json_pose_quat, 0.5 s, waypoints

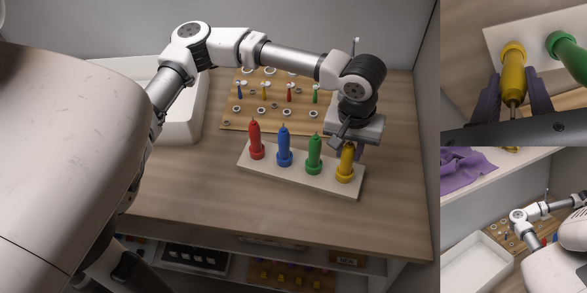R 565 -363 119, 0 -1 -100, 0 100 -1, 28. Base. Camera 52 -391 800, 51 36 -78, 40 -90 -16
{"arm": {"position": [0.565, -0.363, 0.119], "rotation": [0.002, 0.000, 1.000, -0.007], "gripper": 0.028}, "base": [0.000, 0.000, 0.000]}

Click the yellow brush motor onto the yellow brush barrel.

{"arm": {"position": [0.565, -0.363, 0.128], "rotation": [0.001, 0.000, 1.000, -0.006], "gripper": 0.000}}
